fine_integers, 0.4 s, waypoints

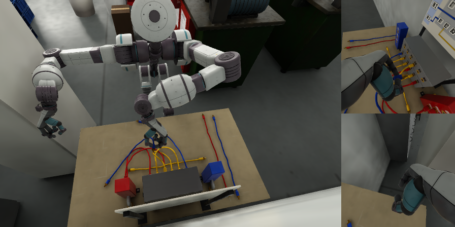R 549 -625 205, 50 35 -79, -1 -91 -41, 16, tips 24 33 133, 25 84 135, 9 54 93. L 725 -103 233, 47 -40 -79, -13 -91 38, 2, tips 26 -41 133, 27 -71 135, 9 -56 78. Base. Camera 1072 -98 1069, -54 13 -83, 19 98 3
54912,-62512,20507,-26369,1650,-7032,1581,2447,3292,13298,2539,8421,13534,891,5405,9262,72546,-10304,23325,26333,-417,7014,176,2566,-4119,13270,2713,-7055,13483,887,-5615,7826,0,0,0

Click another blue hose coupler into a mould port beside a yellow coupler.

54910,-62506,20562,-26378,1655,-7030,1619,2425,3233,13279,2533,8500,13464,892,5406,9273,75974,-2220,17241,27081,2061,7055,0,2924,-6102,12288,3037,-5287,12397,890,-5615,7795,14,6,1
